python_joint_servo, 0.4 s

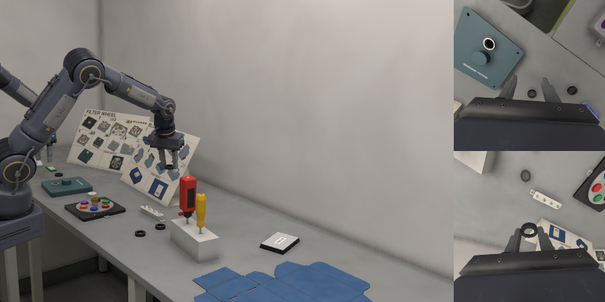R joints 22 25 5 84 -15 51 -28, 537 -387 212, 26 7 -96, -25 97 0, 34. L joints 2 42 -15 82 -12 54 6, 538 318 111, -1 0 -100, -19 98 0, 51. Torso joints 587. Base. Camera -687 -1386 651, 82 51 -24, 54 -84 4
right.servo_j([0.387, 0.443, 0.079, 1.473, -0.259, 0.893, -0.494])
right.gripper.move(0.034)
left.servo_j([0.031, 0.732, -0.254, 1.425, -0.213, 0.937, 0.096])
left.gripper.move(0.051)
torso.move(0.587)
base.move(0.000, 0.000, 0.000)

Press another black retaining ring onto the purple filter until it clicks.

right.servo_j([0.389, 0.443, 0.080, 1.472, -0.257, 0.894, -0.497])
right.gripper.move(0.024)
left.servo_j([0.029, 0.732, -0.255, 1.427, -0.214, 0.937, 0.098])
base.move(0.009, 0.028, -0.013)
